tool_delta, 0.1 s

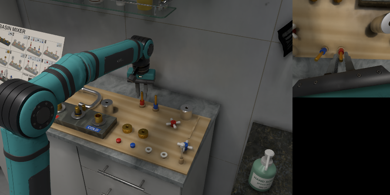R -27 709 1008, 0 100 0, -98 0 17, 20. Base. Camera 779, -1 58 81, 100 1 0

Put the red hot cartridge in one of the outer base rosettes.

R500500500500500500480 B500500500
